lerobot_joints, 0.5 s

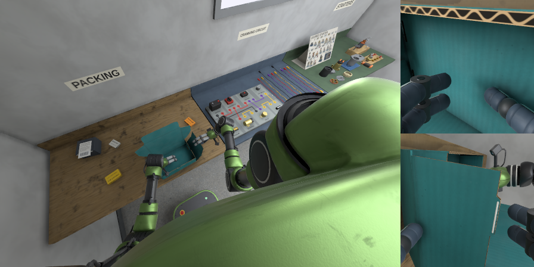R joints 26 0 88 34 -96 -120, 433 -194 119, 2 96 -28, -18 28 94, 85, tips 0 -54 145, 12 48 147, -12 48 147. L joints -26 -5 94 -10 -83 -59, 435 0 33, 19 -56 -81, 4 83 -56, 33, tips 0 26 146, 12 -24 146, -12 -24 146. Torso joints 781. Base. Camera 88 -34 920, 44 -24 -87, -48 -88 0
{"right_j1.pos": 26.4, "right_j2.pos": -0.3, "right_j3.pos": 88.3, "right_j4.pos": 34.0, "right_j5.pos": -96.0, "right_j6.pos": -120.1, "right_grip.pos": 68, "right_thumb_x.pos": 0.0, "right_thumb_y.pos": -54.2, "right_thumb_z.pos": 145.3, "right_index_x.pos": 11.5, "right_index_y.pos": 48.3, "right_index_z.pos": 147.0, "right_middle_x.pos": -11.5, "right_middle_y.pos": 48.2, "right_middle_z.pos": 147.0, "left_j1.pos": -26.2, "left_j2.pos": -5.0, "left_j3.pos": 94.1, "left_j4.pos": -9.7, "left_j5.pos": -83.0, "left_j6.pos": -58.5, "left_grip.pos": 26, "left_thumb_x.pos": 0.0, "left_thumb_y.pos": 25.8, "left_thumb_z.pos": 145.5, "left_index_x.pos": 11.5, "left_index_y.pos": -24.3, "left_index_z.pos": 146.4, "left_middle_x.pos": -11.5, "left_middle_y.pos": -24.2, "left_middle_z.pos": 146.3, "t1.pos": 780.7, "forward.pos": 0.0, "left.pos": 0.0, "turn_left.pos": 0.0}

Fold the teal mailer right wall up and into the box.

{"right_j1.pos": 24.9, "right_j2.pos": 1.9, "right_j3.pos": 79.1, "right_j4.pos": 46.0, "right_j5.pos": -97.1, "right_j6.pos": -121.9, "right_grip.pos": 58, "right_thumb_x.pos": 0.0, "right_thumb_y.pos": -45.7, "right_thumb_z.pos": 146.3, "right_index_x.pos": 11.5, "right_index_y.pos": 43.0, "right_index_z.pos": 147.0, "right_middle_x.pos": -11.5, "right_middle_y.pos": 43.1, "right_middle_z.pos": 146.9, "left_j1.pos": -26.0, "left_j2.pos": -5.0, "left_j3.pos": 92.9, "left_j4.pos": -9.4, "left_j5.pos": -81.9, "left_j6.pos": -58.6, "left_grip.pos": 44, "left_thumb_x.pos": 0.0, "left_thumb_y.pos": 47.9, "left_thumb_z.pos": 147.6, "left_index_x.pos": 11.5, "left_index_y.pos": -24.7, "left_index_z.pos": 146.5, "left_middle_x.pos": -11.5, "left_middle_y.pos": -24.5, "left_middle_z.pos": 146.4, "t1.pos": 779.9, "forward.pos": 0.1, "left.pos": 0.0, "turn_left.pos": 0.0}
